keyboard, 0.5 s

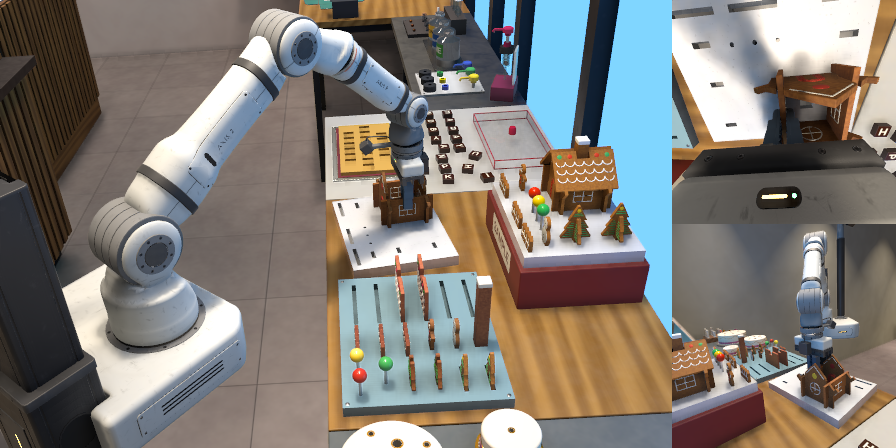R 110 818 1360, 0 100 0, -16 0 99, 6. Base. Camera 874, -3 54 84, 100 6 0

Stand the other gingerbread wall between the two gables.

> f1 s1 z15
